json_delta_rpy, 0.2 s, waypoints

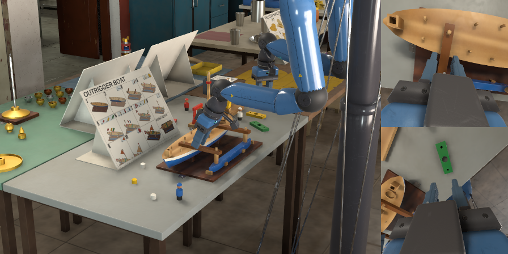R 341 -261 150, 7 -5 -100, -64 -77 0, 32. L 385 190 96, 41 -1 -91, -1 -100 0, 32. Base. Camera -597 1958 901, 47 -81 -35, -87 -50 0

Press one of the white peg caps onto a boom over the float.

{"left": {"position": {"x": 14.5, "y": 7.9, "z": 25.0}, "rotation": {"roll": 0.1, "pitch": 2.9, "yaw": 0.0}, "grip": 0.37}}
